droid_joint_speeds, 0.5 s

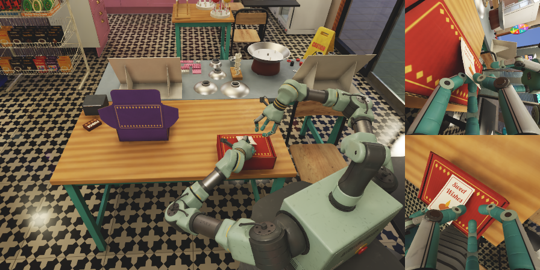R joints 99 45 -88 100 -108 92 -37, 542 -176 151, 17 30 -94, -40 -85 -34, 27, tips 0 -22 146, 19 10 146, -19 11 146. L joints 56 25 -60 123 -163 70 27, 512 -78 129, 53 -74 -42, 44 -18 88, 0, tips 0 9 146, 5 -3 145, -6 -4 146. Torso joints 247. Base. Camera -156 534 985, 65 -36 -67, -48 -88 1

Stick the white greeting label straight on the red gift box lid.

[0.07, -0.20, -0.11, -0.15, -0.05, 0.15, -0.03, 0.80, 0.000, 0.000, 0.000, 0.000, 0.000, 0.000, 0.000, 0.000, 0.000, -0.06, 0.02, -0.02, 0.00, -0.01, -0.01, 0.00, 1.00, 0.000, 0.000, 0.000, 0.000, 0.000, 0.000, 0.000, 0.000, 0.000, 0.000, 0.000, 0.000, 0.000]
